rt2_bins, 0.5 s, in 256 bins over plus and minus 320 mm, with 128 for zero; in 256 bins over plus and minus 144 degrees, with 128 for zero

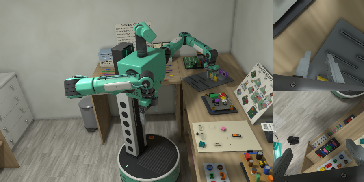R 383 -453 359, 0 0 -100, 0 100 0, 110. L 386 464 122, -1 0 -100, -97 24 1, 32. Base. Camera 932 -1242 1085, -53 68 -51, 82 56 -11

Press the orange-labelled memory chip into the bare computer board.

0 128 128 128 128 128 128 0 161 82 129 128 128 113 182 128 128 128
